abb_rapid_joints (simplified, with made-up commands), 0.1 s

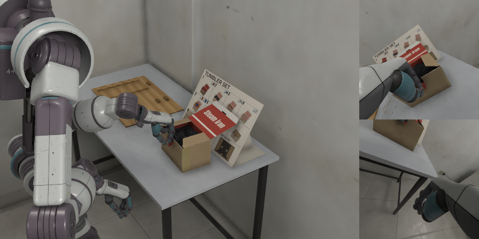R joints -21 45 -48 128 -37 -77 97, 170 -195 683, 1 -1 -100, 90 -43 1, 0, tips 18 57 148, 33 59 153, 4 64 154. L joints 10 12 -47 124 -24 -80 45, 457 -65 845, 18 -2 -98, -98 4 -18, 0, tips 22 -48 152, 25 -67 154, 9 -54 83. Torso joints 555. Base. Camera -301 -1492 1926, 43 74 -52, 86 -51 -1
T_ROB_R: MoveAbsJ [-20.6,44.9,-48.3,128.2,-37.3,-77.2,96.5], v10, fine, tool0;
T_ROB_R: g_MoveTo 0.0;
T_ROB_R: Set_thumb [18.0,57.3,148.0];
T_ROB_R: Set_index [33.0,59.3,152.9];
T_ROB_R: Set_middle [4.1,63.6,154.0];
T_ROB_L: MoveAbsJ [10.0,12.3,-46.9,123.6,-24.4,-80.3,44.6], v10, fine, tool0;
T_ROB_L: g_MoveTo 0.0;
T_ROB_L: Set_thumb [21.7,-48.0,152.5];
T_ROB_L: Set_index [25.0,-67.4,153.8];
T_ROB_L: Set_middle [8.9,-54.3,82.9];
Set_torso [555.0];
Set_base [0.0,0.0,0.0];

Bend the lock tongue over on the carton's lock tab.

T_ROB_R: MoveAbsJ [-20.6,44.9,-48.2,128.3,-37.3,-77.2,96.5], v20, fine, tool0;
T_ROB_R: Set_thumb [18.3,49.2,150.5];
T_ROB_R: Set_index [32.7,64.5,155.5];
T_ROB_R: Set_middle [4.1,65.1,155.0];
T_ROB_L: MoveAbsJ [10.9,12.1,-47.0,123.3,-23.3,-81.9,44.4], v40, fine, tool0;
T_ROB_L: Set_thumb [21.6,-50.1,152.0];
T_ROB_L: Set_index [24.9,-66.4,154.3];
T_ROB_L: Set_middle [8.9,-54.5,81.7];
